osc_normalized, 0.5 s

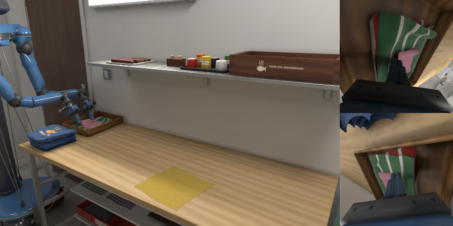R 542 98 56, 54 -17 -82, -77 28 -57, 2. L 586 208 52, 47 -34 -82, 77 -30 57, 3. Base. Camera 1645 -1618 724, -22 93 -30, 97 23 -2

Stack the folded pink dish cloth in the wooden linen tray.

[-0.055, 0.017, -0.033, 0.000, 0.000, 0.000, 0.98, -0.057, 0.018, -0.032, 0.000, 0.000, 0.000, 1.00, 0.000, 0.000, 0.000]
